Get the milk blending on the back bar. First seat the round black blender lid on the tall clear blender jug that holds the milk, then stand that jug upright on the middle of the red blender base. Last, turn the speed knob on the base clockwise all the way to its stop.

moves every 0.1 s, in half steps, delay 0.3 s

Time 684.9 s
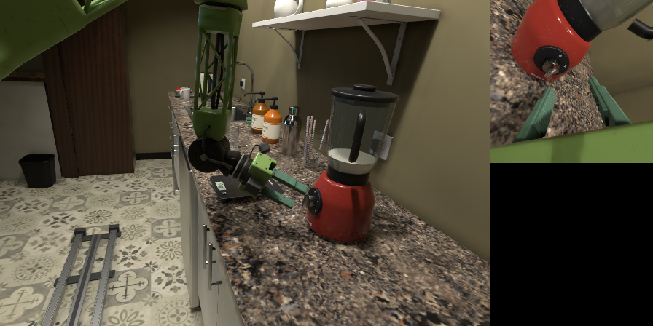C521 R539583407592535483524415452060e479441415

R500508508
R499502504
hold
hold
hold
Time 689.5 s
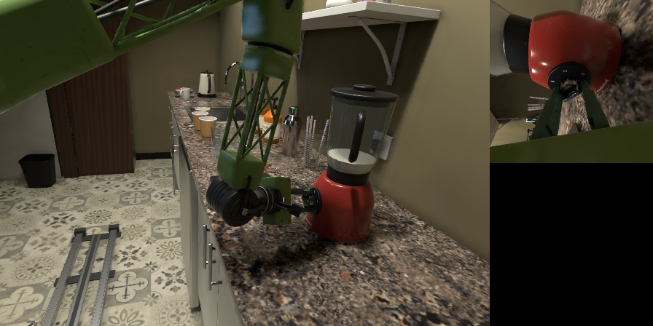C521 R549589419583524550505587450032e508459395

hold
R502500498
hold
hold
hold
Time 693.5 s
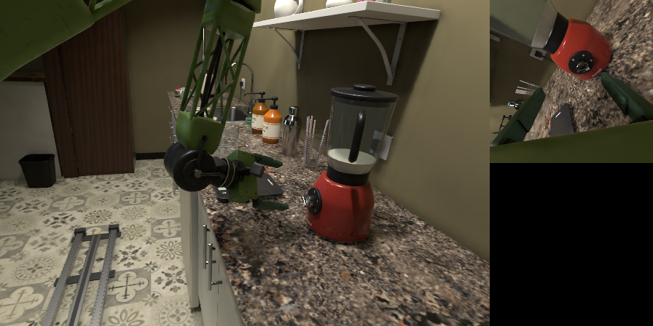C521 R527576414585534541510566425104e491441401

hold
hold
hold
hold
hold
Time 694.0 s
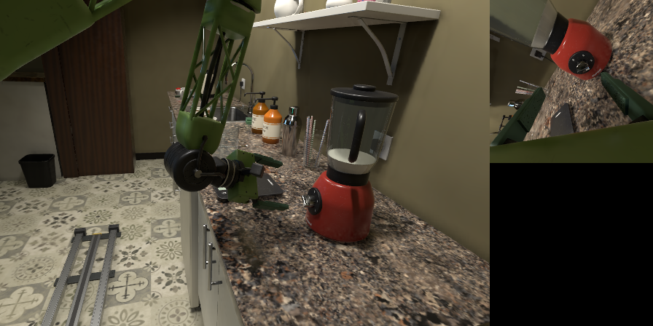C521 R527576414585534541510566425104e491441401

hold
hold
hold
hold
hold
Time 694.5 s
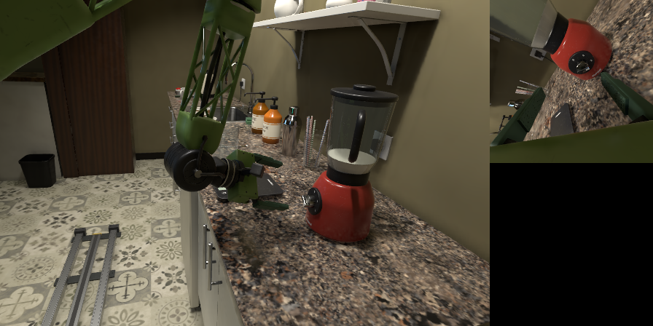C521 R527576414585534541510566425104e491441401

hold
hold
hold
hold
hold
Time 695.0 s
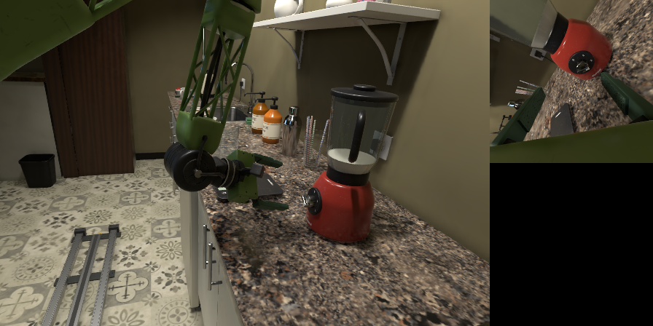C521 R527576414585534541510566425104e491441401

hold
hold
hold
hold
hold
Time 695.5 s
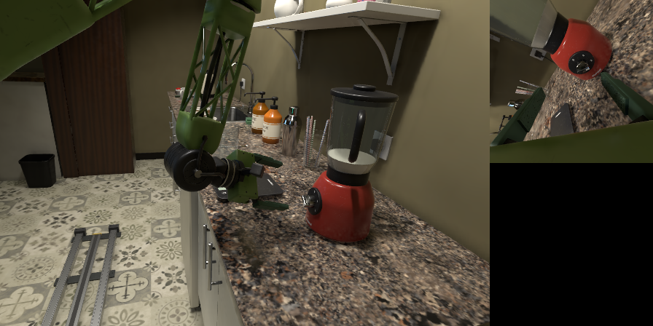C521 R527576414585534541510566425104e491441401

hold
hold
hold
hold
hold
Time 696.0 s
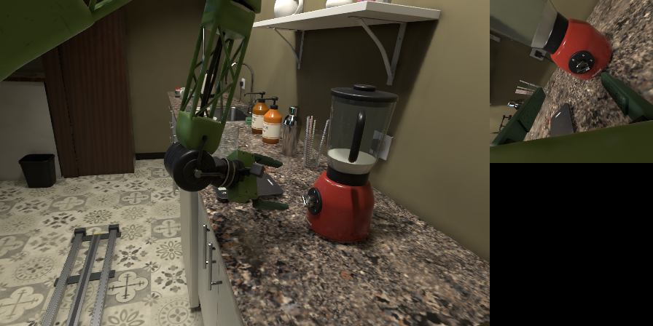C521 R527576414585534541510566425104e491441401

hold
hold
hold
hold
hold
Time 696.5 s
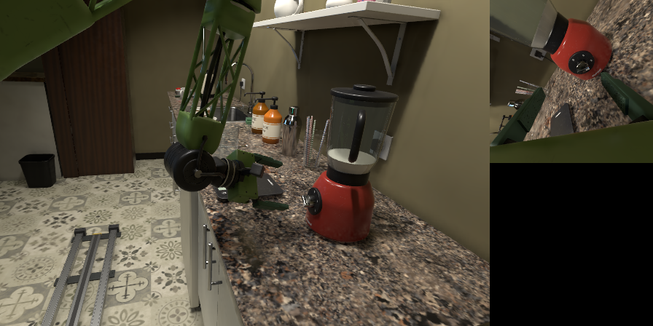C521 R527576414585534541510566425104e491441401

done
